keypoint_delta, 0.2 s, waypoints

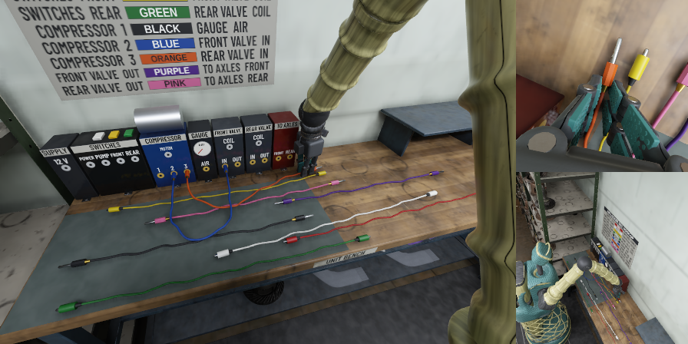R 172 479 619, 5 99 12, 38 9 -92, 13. Head -4 39. Camera 500, 0 62 78, 100 0 0

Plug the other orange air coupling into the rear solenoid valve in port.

R500486499503500488494498513
